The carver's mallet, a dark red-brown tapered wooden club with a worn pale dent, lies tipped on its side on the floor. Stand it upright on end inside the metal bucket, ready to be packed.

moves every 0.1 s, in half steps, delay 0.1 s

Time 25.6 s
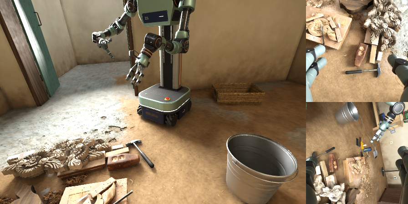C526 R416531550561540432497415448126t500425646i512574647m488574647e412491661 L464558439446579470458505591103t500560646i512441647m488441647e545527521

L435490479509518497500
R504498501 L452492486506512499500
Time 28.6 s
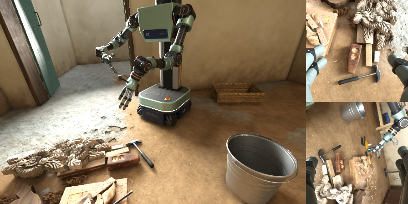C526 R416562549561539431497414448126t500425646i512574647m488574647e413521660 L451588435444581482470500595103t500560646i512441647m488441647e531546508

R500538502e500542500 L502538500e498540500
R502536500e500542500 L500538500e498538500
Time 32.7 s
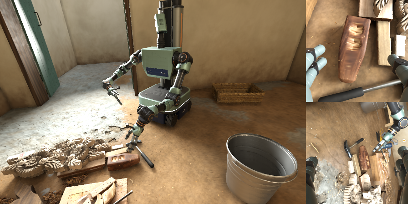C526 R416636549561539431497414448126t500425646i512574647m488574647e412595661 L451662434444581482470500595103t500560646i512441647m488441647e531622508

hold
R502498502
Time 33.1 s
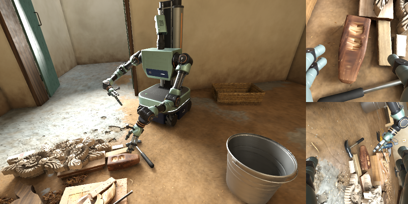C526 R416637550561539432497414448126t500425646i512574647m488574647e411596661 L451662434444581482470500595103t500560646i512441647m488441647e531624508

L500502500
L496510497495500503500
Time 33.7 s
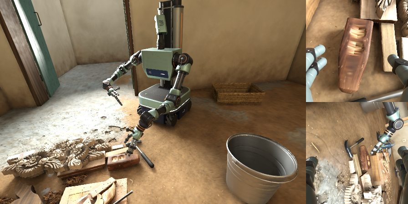C526 R416637550561539431497414448126t500425646i512574647m488574647e411596661 L447669433438575477470504595103t500560646i512441647m488441647e532625509

L476560488485502518500
L479556490490502512500
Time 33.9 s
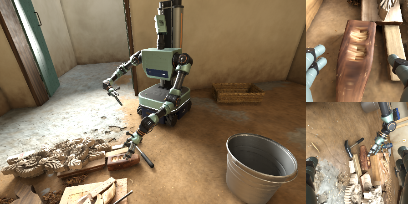C526 R416637550561539431497414448126t500425646i512574647m488574647e411596661 L444676431433569474471508595103t500560646i512441647m488441647e532625509

L483552491492500509500
L485542493
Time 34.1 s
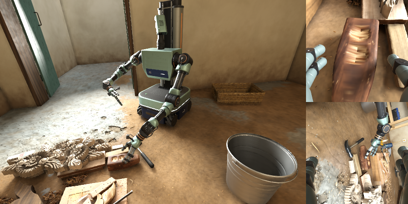C526 R416637550561539432497414448126t500425646i512574647m488574647e411596661 L442682430430565472471510595103t500560646i512441647m488441647e530624508

L487540496
L488532498
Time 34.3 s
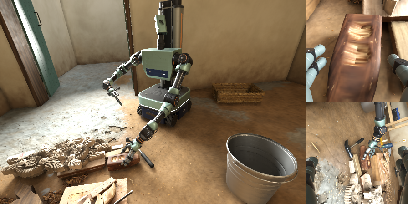C526 R416637550561539432497414448126t500425646i512574647m488574647e411596661 L440687429429564471471511595103t500560646i512441647m488441647e528621505

L492526499
L496514499
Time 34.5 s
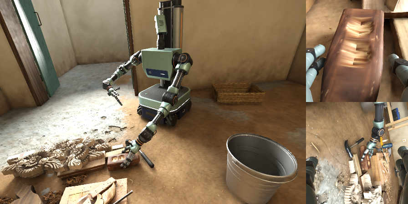C526 R416637550561539431497414448126t500425646i512574647m488574647e411596661 L439690429429564471471511595103t500560646i512441647m488441647e525618502

hold
hold
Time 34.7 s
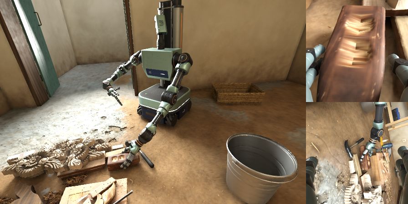C526 R416637550561539431497414448126t500425646i512574647m488574647e411596661 L439692429429564471471511595103t500560646i512441647m488441647e524615500

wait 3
L500496500
hold
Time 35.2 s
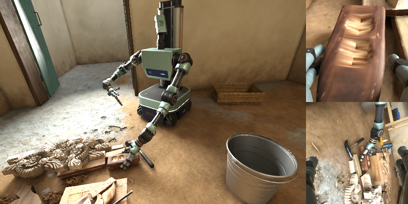C526 R416637550561539431497414448126t500425646i512574647m488574647e411596661 L439692429429564471471511595103t500560646i512441647m488441647e523615500

hold
hold
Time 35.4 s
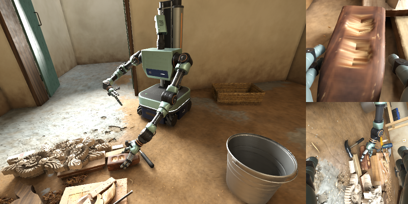C526 R416637550561539431497414448126t500425646i512574647m488574647e411596661 L439692429429564471471511595102t500560646i512441647m488441647e523615500

Lt500495500i500504500m500504500
hold
Li500504500m500504500
Lt500498500i500504500m500504500
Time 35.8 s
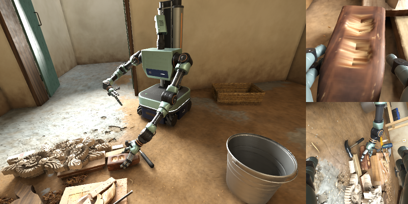C526 R416637550561539431497414448126t500425646i512574647m488574647e411596661 L439692429429564471471511595095t500556646i512444647m488444647e523615500

Li500504500m500504500
Lt500503500i500505500m500505500
Li500505500m500505500
Li500505500m500505500
Li500505500m500505500
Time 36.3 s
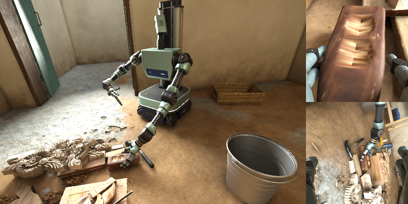C526 R416637550561539431497414448126t500425646i512574647m488574647e411596661 L439692429429564471471511595091t500558646i512450647m488450647e523615500

Lt500495500i500502500m500502500
Lt500485500i500509500m500509500
Lt500474499i500517499m500517499
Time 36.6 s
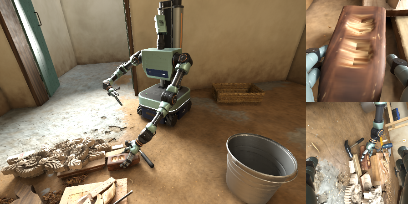C526 R416637550561539431497414448126t500425646i512574647m488574647e411596661 L439692429429564471471511595089t500556646i512450647m488450647e523615500

Lt500470497i500523498m500523498
hold
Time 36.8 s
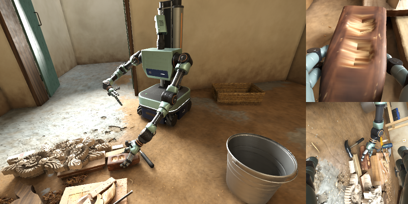C526 R416637550561539431497414448126t500425646i512574647m488574647e411596661 L439692428429564471471511595079t500549646i512453647m488453647e523615500

L501488504t500472495i500525497m500525497
L503470505t500472495i500526497
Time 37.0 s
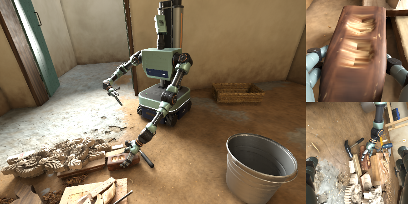C526 R416637550561539432497414448126t500425646i512574647m488574647e411596661 L439691429429564471471511595077t500548646i512453647m488453647e523615500

L508444501t500471495i500524497
L513420498
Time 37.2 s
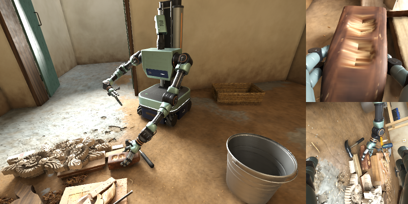C526 R416637550561539432497414448126t500425646i512574647m488574647e411596661 L440689430429564471471510595077t500549646i512455647m488455647e526618503

L522410500500502498500
L531408495501506492500
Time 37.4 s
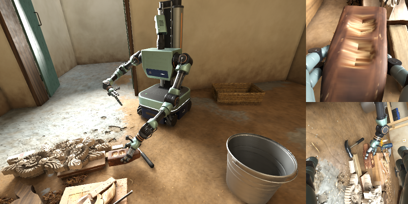C526 R416637550561539432497414448126t500425646i512574647m488574647e411596661 L441680430429565471471511595077t500548646i512455647m488454647e529623507

L542408489502512486500
L552420482503518480500
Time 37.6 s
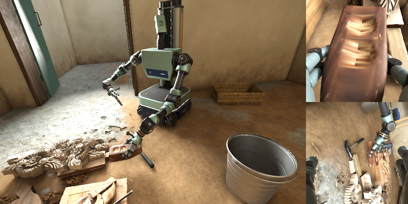C526 R416637550561539432497414448126t500425646i512574647m488574647e411596661 L444673429431567473473511596077t500548646i512455647m488454647e532625509

L557428475504520474500
L559438474503522472500
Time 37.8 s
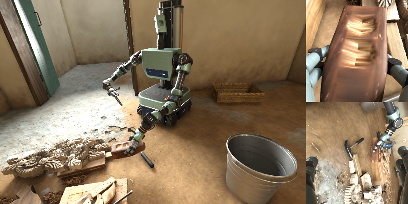C526 R416637550561539432497414448126t500425646i512574647m488574647e411596661 L452664427437575480482511598077t500548646i512455647m488454647e535624506

L557448475503522472500
L557454473501522470500
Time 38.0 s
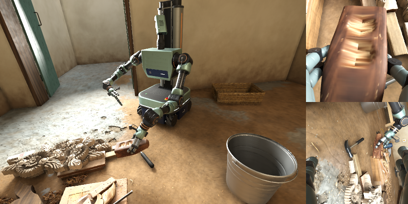C526 R416637550561539431497414448126t500425646i512574647m488574647e411596661 L457660426442580484489511599077t500548646i512455647m488454647e536621500

L557458473499522469500
L555464475499522471500
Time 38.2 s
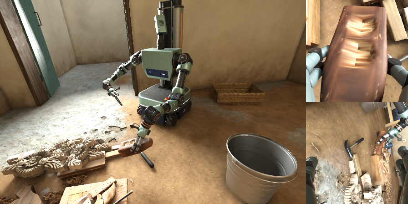C526 R416637550561539432497414448126t500425646i512574647m488574647e411596661 L465655422453588490501512599077t500548646i512455647m488454647e536617495

L553468475497522471500
L557468473495522471500
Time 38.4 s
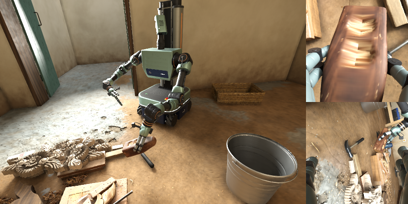C526 R416637550561539432497414448126t500425646i512574647m488574647e411596661 L470653421459591493508511599077t500548646i512455647m488454647e535614491

L555470477495522471500
L552472478493522470500
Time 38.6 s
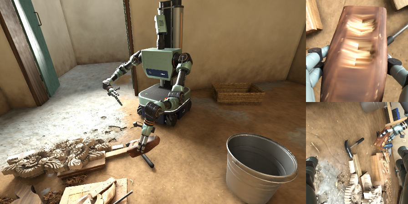C526 R416637550561539432497414448126t500425646i512574647m488574647e411596661 L478649417472596494520512597077t500548646i512455647m488454647e535610488

L552472478491522472500
L555476477489522472500
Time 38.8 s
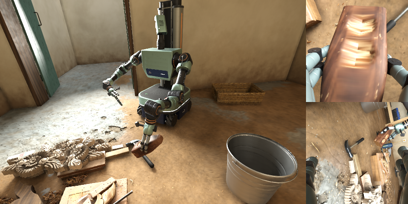C526 R416637550561539432497414448126t500425646i512574647m488574647e411596661 L482648415480598494527512596077t500548646i512455647m488454647e534607486

L555478477489520472500
L552478478486520473500
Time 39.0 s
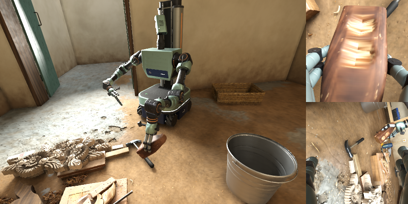C526 R416637550561539432497414448126t500425646i512574647m488574647e411596661 L490645412493599490539512591077t500548646i512455647m488455647e534606484

L552482480484522475500
L552486480484522475500
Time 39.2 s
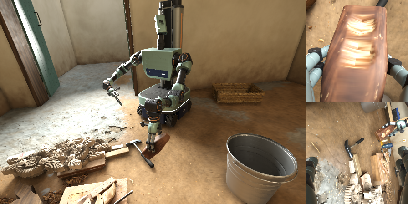C526 R416637550561539432497414448126t500425646i512574647m488574647e411596661 L495644410499599486545513589077t500548646i512455647m488454647e534606484

L552488480484520475500
L552492482482520475500
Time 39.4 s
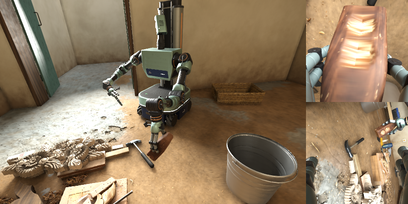C526 R416637550561539432497414448126t500425646i512574647m488574647e411596661 L502643407509597478555513582077t500548646i512455647m488455647e536607485

L554498483480520476500
L550504482479520478500
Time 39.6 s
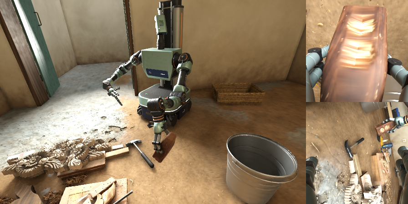C526 R416637550561539432497414448126t500425646i512574647m488574647e411596661 L508643405516594471563513577077t500548646i512455647m488455647e537610486

L552512482477522478500
L549524484477522480500
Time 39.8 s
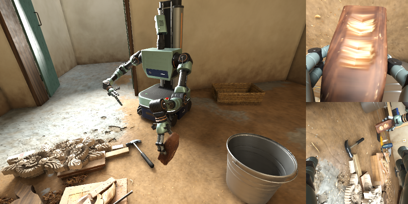C526 R416637550561539432497414448126t500425646i512574647m488574647e411596661 L514644402521590462570513570077t500548646i512455647m488455647e540613489

L545538485477520482500
L539556486478518484500
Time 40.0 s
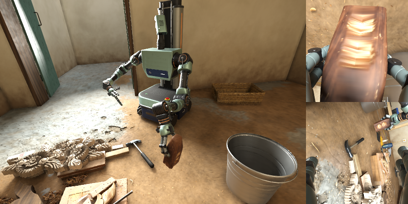C526 R416637550561539432497414448126t500425646i512574647m488574647e411596661 L519648400524585453576514563077t500548646i512455647m488455647e545618492

L530564491482514487500
L519552495485510491500
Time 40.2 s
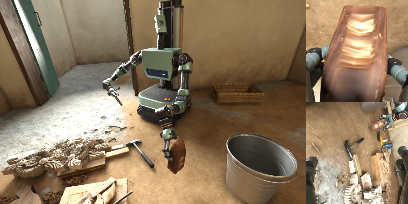C526 R416637550561539432497414448126t500425646i512574647m488574647e411596661 L524655399526579445581513557077t500548646i512455647m488455647e549622496

L511532498491506494500
L504510501
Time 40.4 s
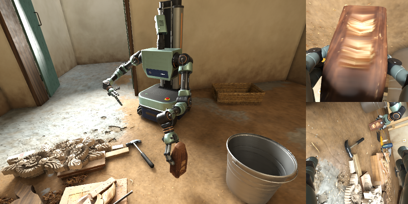C526 R416637550561539432497414448126t500425646i512574647m488574647e411596661 L525661398526576440583513553077t500548646i512455647m488455647e551624500

L500496500498502500500
hold
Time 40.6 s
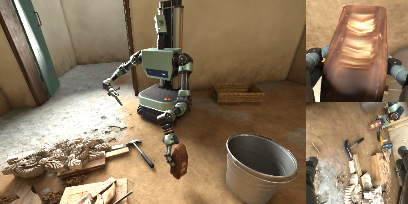C526 R416637550561539432497414448126t500425646i512574647m488574647e411596661 L526662398526575440584513553077t500548646i512455647m488455647e552625500

hold
L500508502
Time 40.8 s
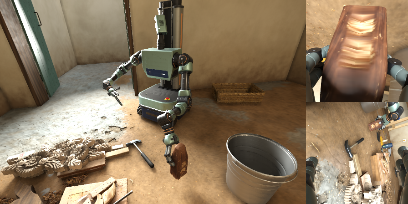C526 R416637550561539432497414448126t500425646i512574647m488574647e411596661 L525662398526575439584513552077t500548646i512455647m488455647e552625501

L500524502
L500538502
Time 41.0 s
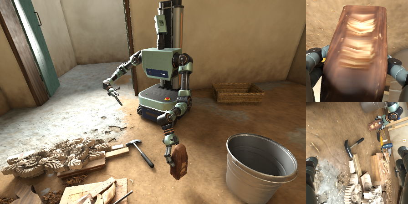C526 R416637550561539432497414448126t500425646i512574647m488574647e411596661 L525663398526575439584514552077t500548646i512455647m488455647e552625501

L500538500500500498500
L500534502
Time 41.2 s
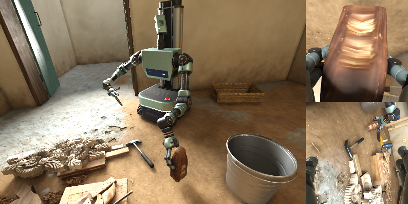C526 R416637550561539432497414448126t500425646i512574647m488574647e411596661 L525669398526575439584513552077t500548646i512455647m488455647e551625501

L498526502500500500500
L498518502
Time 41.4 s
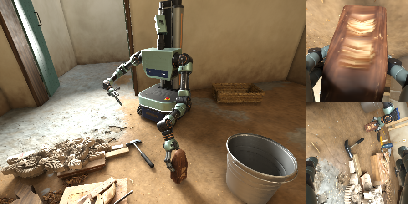C526 R416637550561539432497414448126t500425646i512574647m488574647e411596661 L526673398527575440584512553077t500548646i512455647m488455647e550625501

L500512500
L500504500500500500500
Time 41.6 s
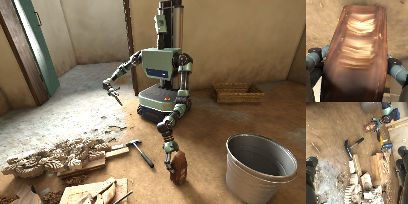C526 R416637550561539432497414448126t500425646i512574647m488574647e411596661 L525676398526575440584513553077t500548646i512455647m488455647e550625501

hold
hold
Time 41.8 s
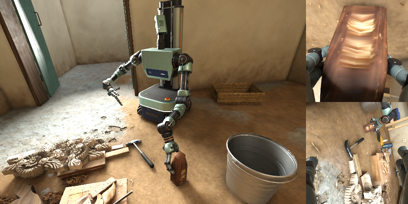C526 R416637550561539432497414448126t500425646i512574647m488574647e411596661 L525677398527575440584512553077t500548646i512455647m488455647e550625501

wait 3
L500498502
L500502502
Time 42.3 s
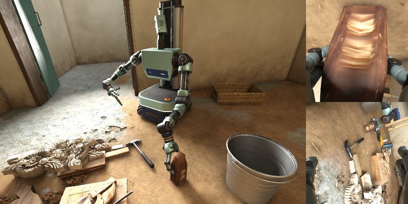C526 R416637550561539432497414448126t500425646i512574647m488574647e411596661 L525677398526575440584512553077t500548646i512455647m488455647e550625501

hold
L500496500
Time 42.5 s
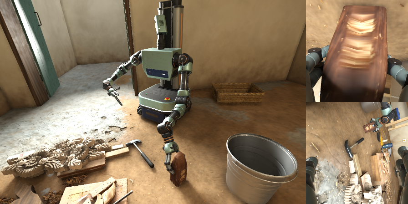C526 R416637550561539432497414448126t500425646i512574647m488574647e411596661 L525678398526575440584512553077t500548646i512455647m488455647e550625501

hold
hold
L500498500
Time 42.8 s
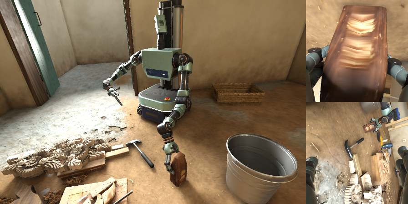C526 R416637550561539432497414448126t500425646i512574647m488574647e411596661 L525678398527575440584512553077t500548646i512455647m488455647e549625501

L500504500
hold
hold
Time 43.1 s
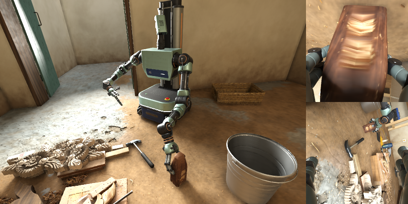C526 R416637550561539431497414448126t500425646i512574647m488574647e411596661 L525678398527575440584512553077t500549646i512455646m488455646e549625501

hold
L502504500t500485499i500512499m500512499
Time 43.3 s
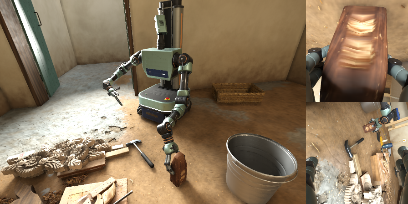C526 R416637550561539431497414448126t500425646i512574647m488574647e411596661 L525678398527575440584512553077t500549645i512455646m488455646e549625501

Lt500501500i500501500m500501500
L502500500502498500500t500501500i500499500m500499500
L502496502t500502500i500497500m500497500
L502484502504496503500t500503500i500496500m500496500
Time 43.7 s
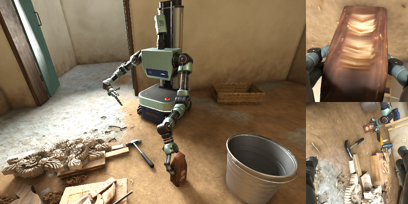C526 R416637550561539431497414448126t500425646i512574647m488574647e411596661 L525678398527575440584512553080t500551645i512454646m488453646e549625501

L502472500506492503500t500507500i500492500m500492500
L502462498511484506500t500505500i500492500m500492500
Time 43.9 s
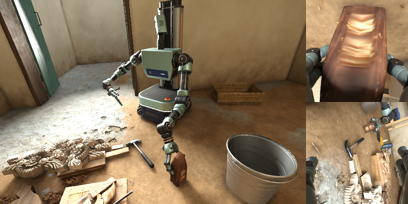C526 R416637550561539432497414448126t500425646i512574647m488574647e411596661 L525677398527576441583512554083t500552645i512451646m488451646e549625501

L500458500517478509500i500495500m500495500
L500462498518474511500
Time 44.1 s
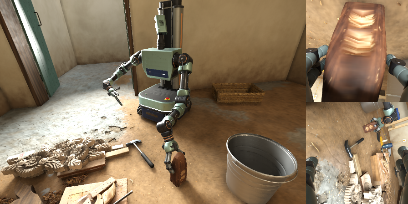C526 R416637550561539432497414448126t500425646i512574647m488574647e411596661 L526673398529579446580512559092t500556646i512447647m488447647e548623498

L500470498520472512500
L502482498520472514500
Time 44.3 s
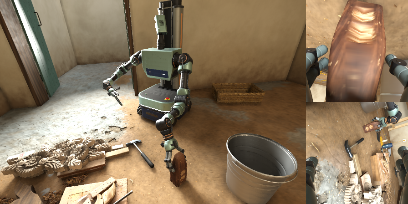C526 R416637550561539431497414448126t500425646i512574647m488574647e411596661 L525670398530582452575511565095t500556645i512445647m488445647e546619494

L501490496518470515500
L501496496518472515500
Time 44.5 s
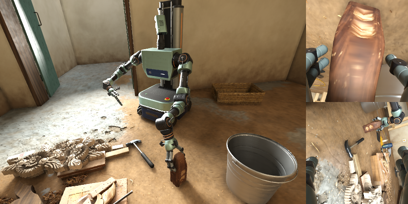C526 R416637550561539431497414448126t500425646i512574647m488574647e411596661 L526667398530588464565508576095t500556645i512445647m488445647e545615489

L502496498518472515500
L503496496515472517500
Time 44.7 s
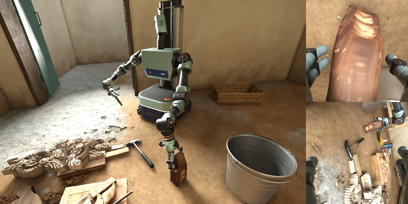C526 R416637550561539431497414448126t500425646i512574647m488574647e411596661 L526667398529592474556506583095t500556645i512445647m488445647e543610485

L500498498513472518500
L502496498513470520500
